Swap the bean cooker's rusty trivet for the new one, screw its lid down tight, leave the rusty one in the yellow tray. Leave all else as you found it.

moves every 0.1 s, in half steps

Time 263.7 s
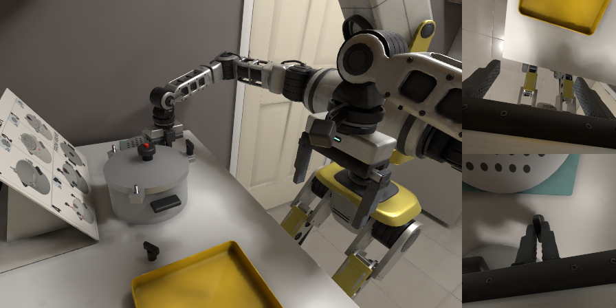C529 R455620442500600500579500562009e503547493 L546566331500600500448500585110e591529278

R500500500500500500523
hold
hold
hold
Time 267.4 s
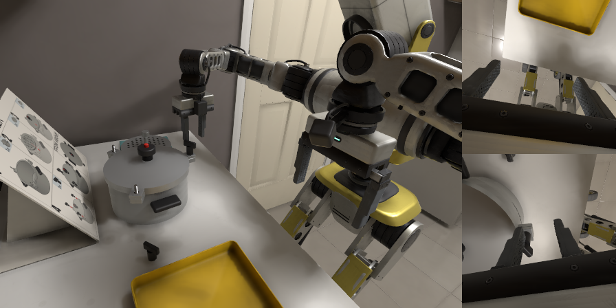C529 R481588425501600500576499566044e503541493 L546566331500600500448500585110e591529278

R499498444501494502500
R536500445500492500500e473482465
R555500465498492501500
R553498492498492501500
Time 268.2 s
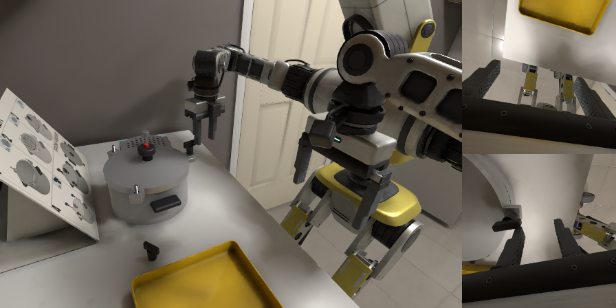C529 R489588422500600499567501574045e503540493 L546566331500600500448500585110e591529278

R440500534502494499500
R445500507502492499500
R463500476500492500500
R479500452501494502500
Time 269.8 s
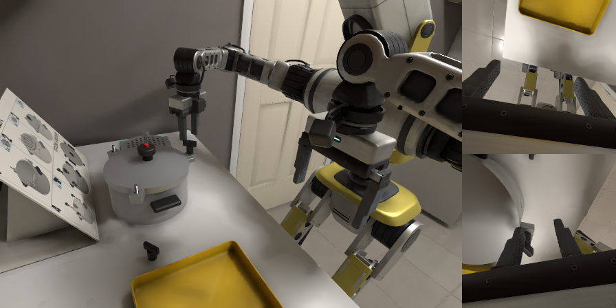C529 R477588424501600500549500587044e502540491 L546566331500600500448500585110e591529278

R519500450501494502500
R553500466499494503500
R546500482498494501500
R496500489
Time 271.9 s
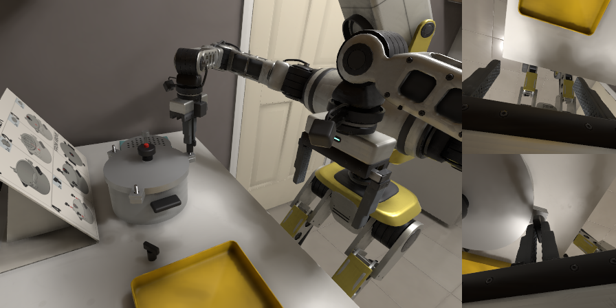C529 R479585415500600500545500589009e497537485 L546566331500600500448500585110e591529278

R500458511500488500500
R496484523500476500500
R492524540500458500500
R491560553502444499500
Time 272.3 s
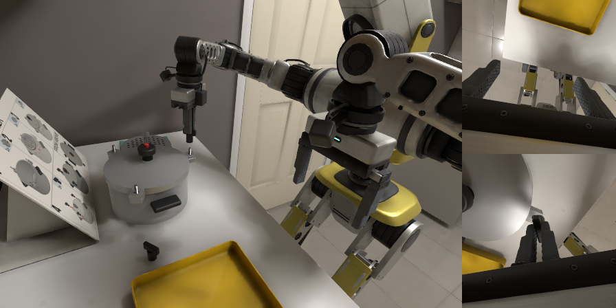C529 R478582420500600500528500596009e499538489 L546566331500600500448500585110e591529278

R490582562502436499500
R490590562500434500500
R491598553500442500500
R493600542500454500500
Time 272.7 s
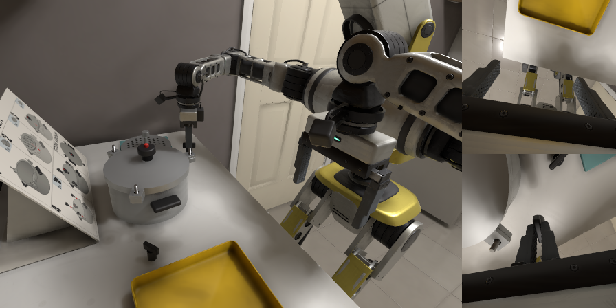C529 R476601433500600500483500599009e508544497 L546566331500600500448500585110e591529278

R495592526500470500500
R497578514500484500500
R500556504
R501532502
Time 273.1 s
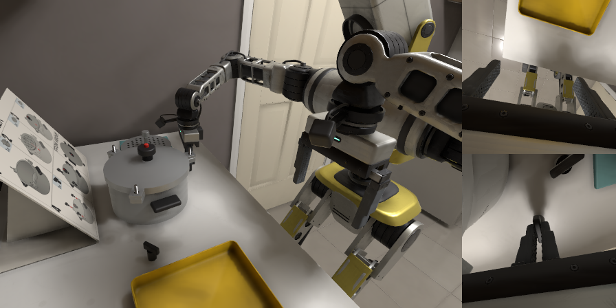C529 R476618436501600500469500595009e508547498 L546566331500600500448500585110e591529278

R500512500499500503500
hold
hold
hold
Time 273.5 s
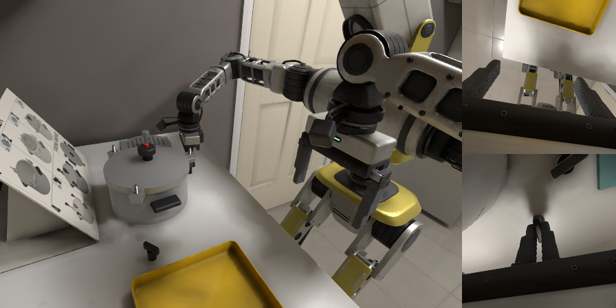C529 R476619436500600500469500595009e509547498 L546566331500600500448500585110e591529278

R500500500500500500523
hold
hold
hold
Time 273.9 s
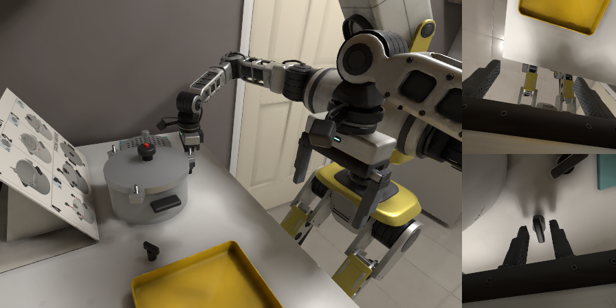C529 R476619436500600500468500595032e509547498 L546566331500600500448500585110e591529278

R500488500500500500540
R500466500
R499440496500502500500
R495418493500506500500
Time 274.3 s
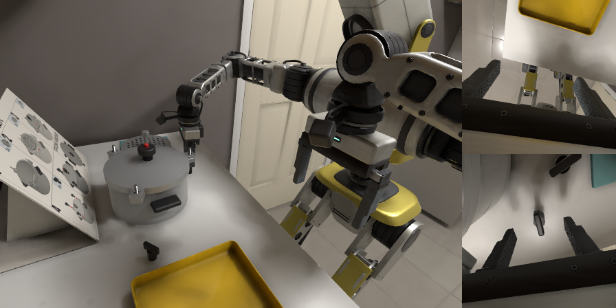C529 R476615436500600500469500595072e509546499 L546566331500600500448500585110e591529278

R490406485499516498500
R485404474499526498500e477478479 Le502500499
R477410459502538499500
R469416450502548499500
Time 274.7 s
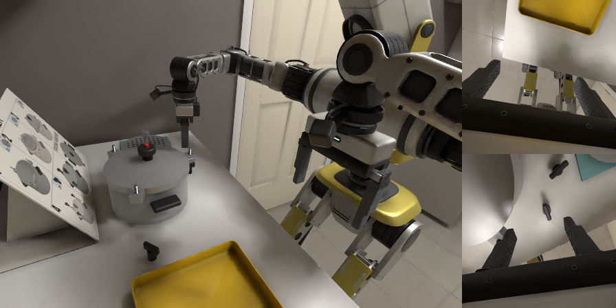C529 R472592431500600500487500599072e505542495 L546566331500600500448500585110e591529278

R464430437500560500500
R459440428500568500500
R454452422500574500500
R450460419500580500500
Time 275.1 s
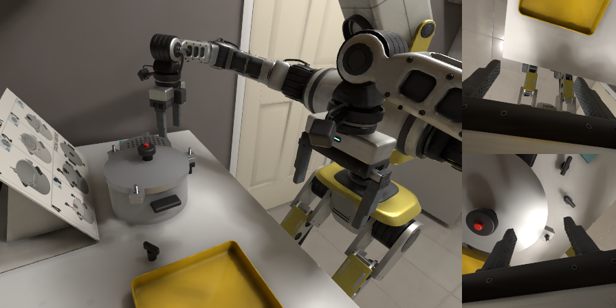C529 R464579416500600500535500594072e494535480 L546566331500600500448500585110e591529278

R453468420500580500500
R455476425500574500500
R466494440499558503500e479482437
R479520463499536503500e489496466
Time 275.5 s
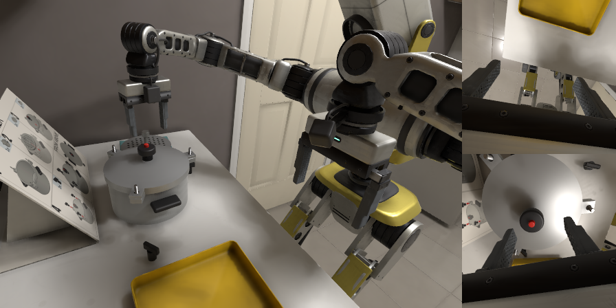C529 R455574400501600500577499563072e487531464 L546566331500600500448500585110e591529278

R490528485499518503500e495504487
R494518496
R497504499500500500500
R500500500
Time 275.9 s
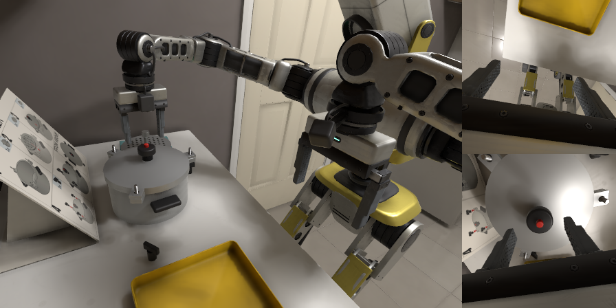C529 R453578398500600500582500557072e487531462 L546566331500600500448500585110e591529278

hold
hold
R500518500
R502536499
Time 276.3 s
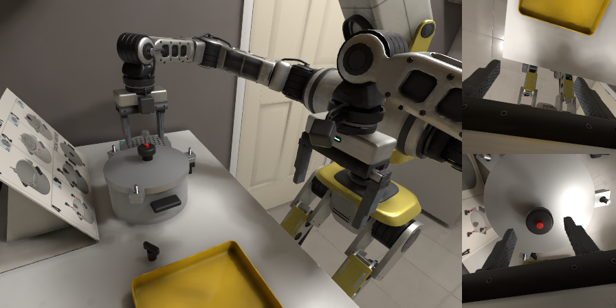C529 R453580398500600500582500557072e486532462 L546566331500600500448500585110e591529278

R503544501
R500540500
R500534500
R500524500
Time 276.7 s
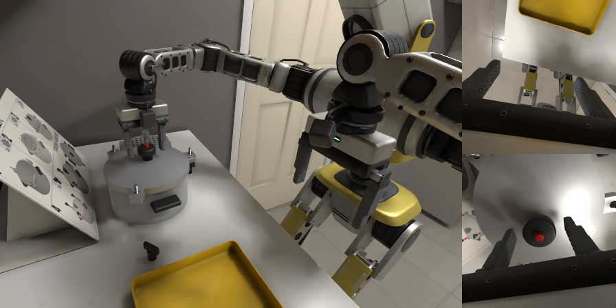C529 R454588398500600500582500557072e486535462 L546566331500600500448500585110e591529278

hold
hold
R500500500
R500500500500500500460
R500500500500500500460
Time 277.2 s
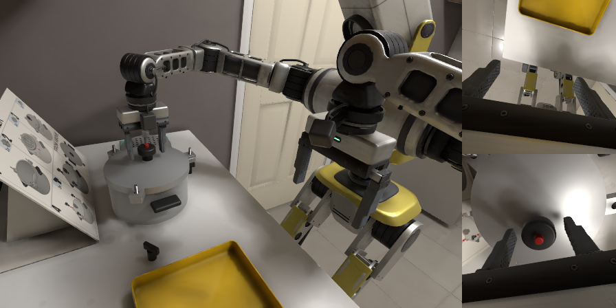C529 R454589398500600500582500557072e486536463 L546566331500600500448500585110e591529278

R500500500500500500460
R500500500500500500490
R500488500500500500490
R500466500500500500490
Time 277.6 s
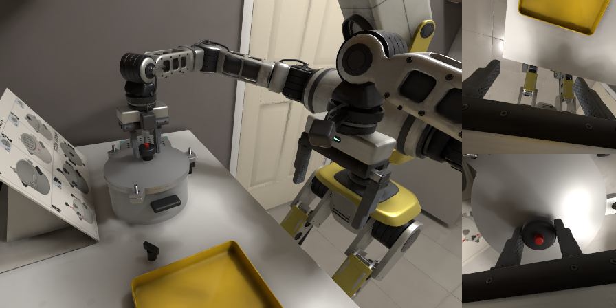C529 R454589398501600501582499557045e486536463 L545567331500600500448500585110e591529278

R499442498
R501430497
R512430497498502501500
R528440495500506500500
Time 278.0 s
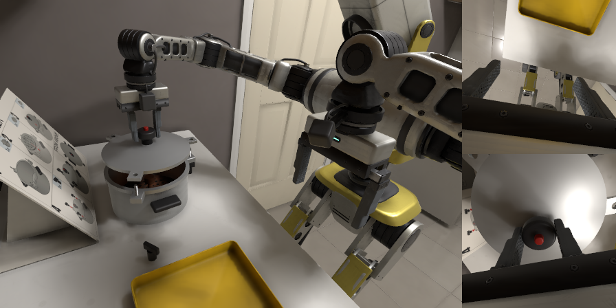C529 R455575398500600500583500556045e487532462 L545566331500600500448500585110e591529278

R552462490500510500500
R577488487500516500500e508486514
R589504486500518500500
R595508484500518500500
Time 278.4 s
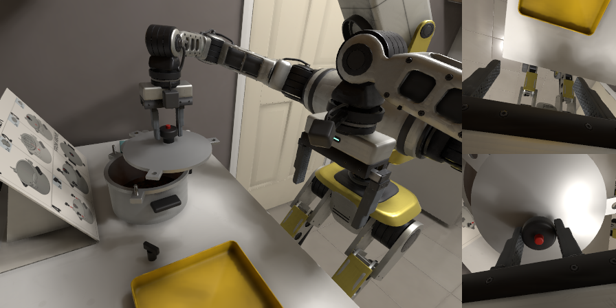C529 R471574395500600500589500546045e488529465 L545566331500600500448500585110e591529278

R595508484500520500500
R595508484500520500500
R595508484499518498500
R594508482499518498500
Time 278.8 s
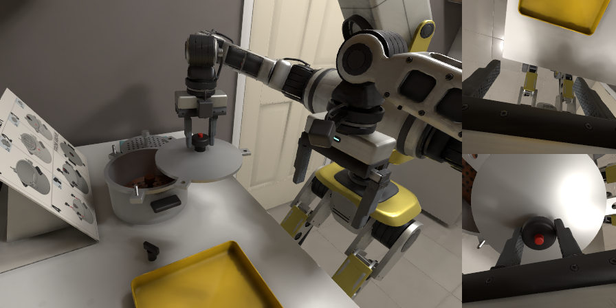C529 R491577392500600500595500532045e488528464 L545566331500600500448500585110e591529278

R592510483500520500500
R593512485500520500500e496482469
R583526486500516500500e493490466
R563548490500512500500e491504467
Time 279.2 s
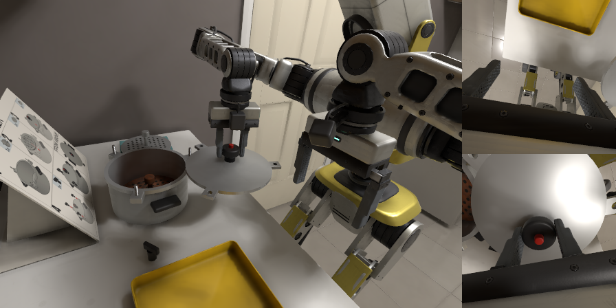C529 R508581389499600500598501520045e487526458 L546566331500600500448500585110e591529278

R538570493e489522472
R516584496501502497500e488534481
R504590499e489542487
R500590500e490544491
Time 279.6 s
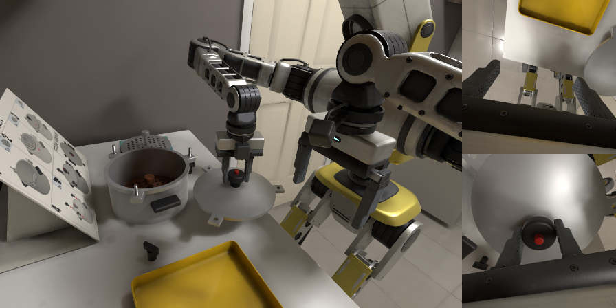C529 R513601388500600500599500517045e484533454 L545566331500600500448500585110e591529278

R500580500500500500500e493540488
R500564500e494532491
R500544500e497520493
R501526502
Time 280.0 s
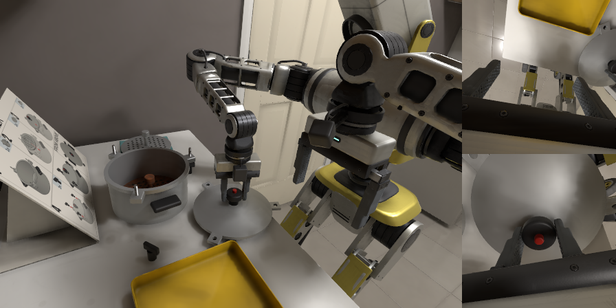C529 R513615388500600500599500517045e483541451 L545567331500600500448500585110e591529278

R500510500
hold
R500496500
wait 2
R500502500500500500527
hold
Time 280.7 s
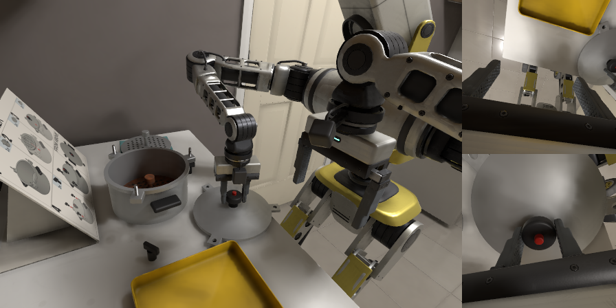C529 R513616388500600500599500517045e483541451 L546566331500600500448500585110e591529278

hold
R501500502
R501488502
R500466500
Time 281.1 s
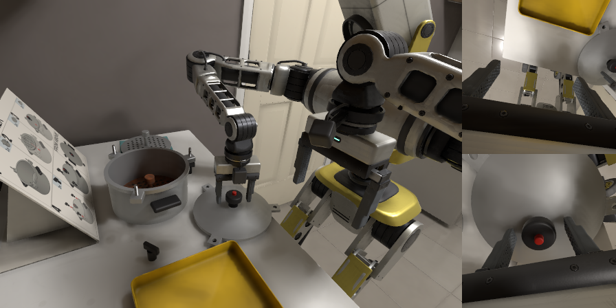C529 R513616389500600500599500517072e483541451 L546566331500600500448500585110e591529278

R500446500500500500478
R498436501
R484438502500496500500
R457442506500490500500
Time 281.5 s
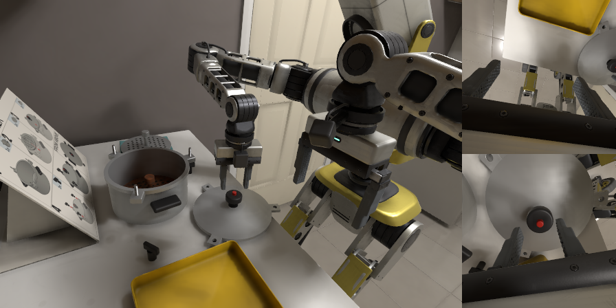C529 R512603389500600500598500518050e484535454 L546566331500600500448500585110e591529278

R430452513500486500500
R410464516500482500500
R399470516502478499500e511492539
R394472516500476500500
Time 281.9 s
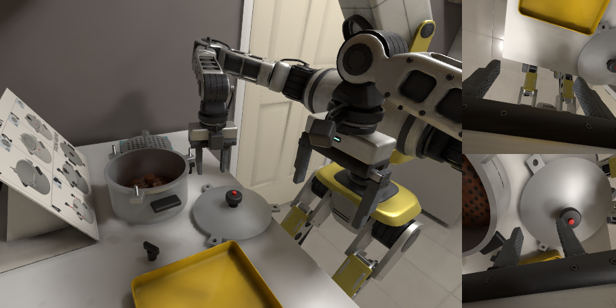C529 R494594392500600500595500531050e487533463 L546566331500600500448500585110e591529278

R395472518501478502500
R395472518501478502500
R395472518501478502500
R397472517500476500500
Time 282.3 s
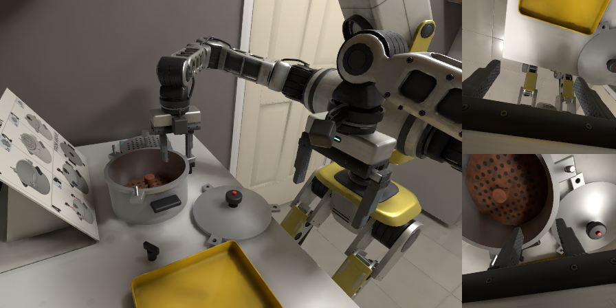C529 R471588395500600500589500546050e487533466 L546566331500600500448500585110e591529278

R405476516500478500500
R419480513501482502500
R444486509501488502500
R473492502501494502500
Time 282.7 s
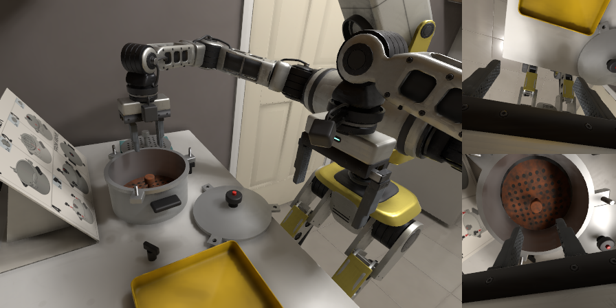C529 R454584398501600500582499557050e486533463 L546566331500600500448500585110e591529278

R494498500
hold
hold
R500526500
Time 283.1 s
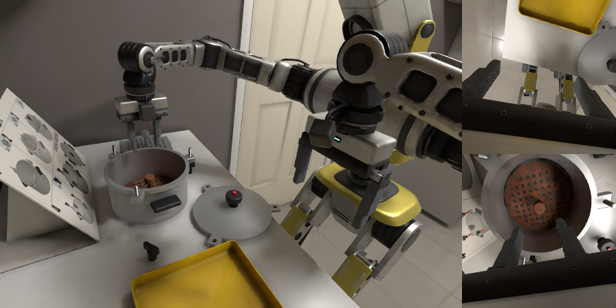C529 R453583398500600500582500558050e486533462 L546566331500600500448500585110e591529278

R500554500e499512503
R502578499
R502584499
R502586499
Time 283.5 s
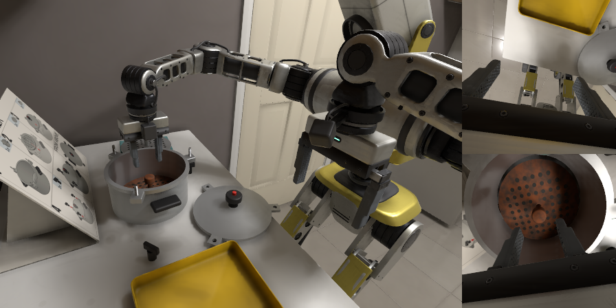C529 R454598398500600500582500558050e486537462 L546566331500600500448500585110e591529278

R502580499
R502562499
R500540500
R500518500
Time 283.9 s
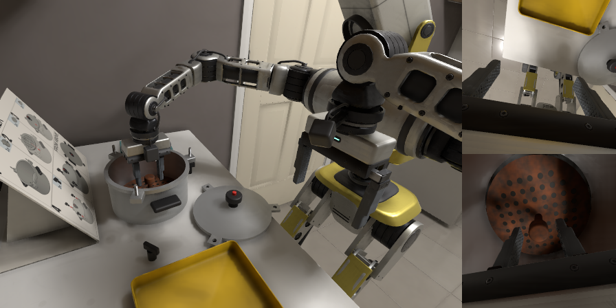C529 R454611398500600500582500557050e485543461 L546566331500600500448500585110e591529278

R500506500
hold
R500500500500500500460
R500500500500500500460
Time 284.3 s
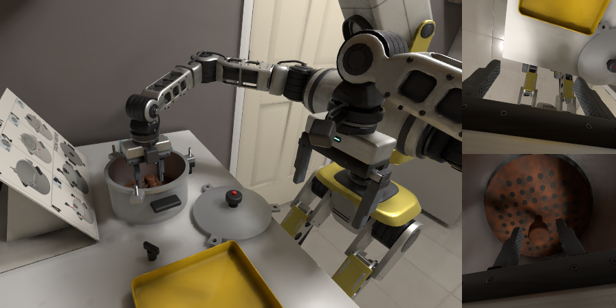C529 R454612398500600500582500558042e485543461 L546566331500600500448500585110e591529278

R500500500500500500460
R500500500500500500490
R500494500500500500490
R500468500500500500490
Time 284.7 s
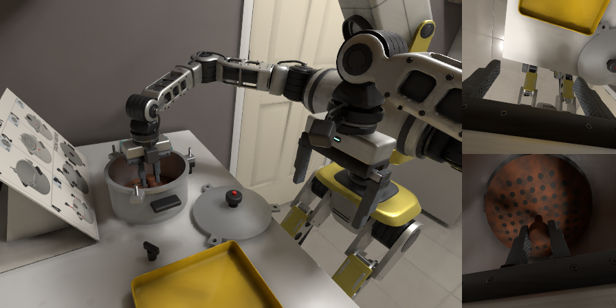C529 R454612398500600500582499558027e485543461 L545567331500600500448500585110e591529278

R499436498
R499410498
R500400500e507456506
R500396500
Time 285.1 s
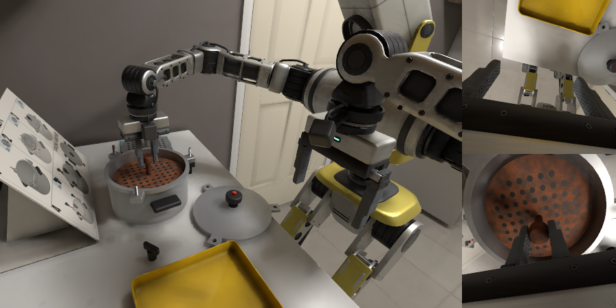C529 R454593398500600500582500558027e486536463 L545566331500600500448500585110e591529278

R501398497
R509406484
R519418467
R536450438
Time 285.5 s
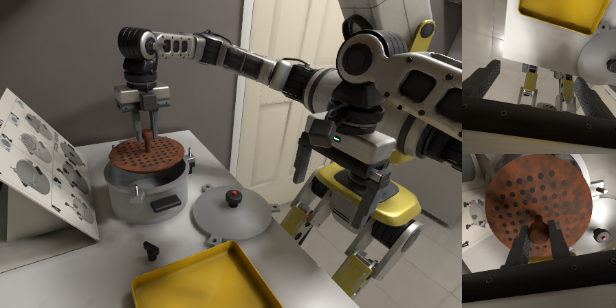C529 R457574393500600500582500557027e486529459 L546566331500600500448500585110e591529278

R549482416
R555502405
R557506404e495490429
R559506404e499488423
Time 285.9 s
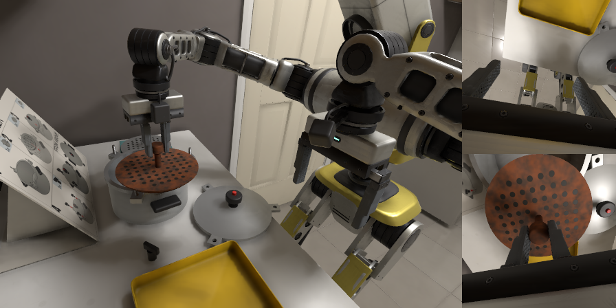C529 R468575373500600501582500557027e485526445 L545566331500600500448500585110e591529278

R559506404e504490419
R556506402e509494415
R557506404
R557506404
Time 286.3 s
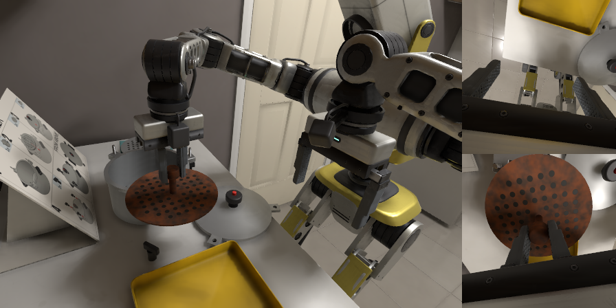C529 R481576353500600501582499557027e487525426 L546566331500600500448500585110e591529278

R557506404
R557506404
R557510404
R556520407
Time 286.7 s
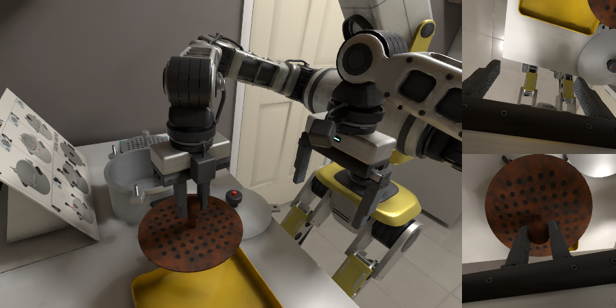C529 R491578335500600501582499557027e494526406 L546566331500600500448500585110e591529278

R552536413
R542560427
R531580443
R518588465
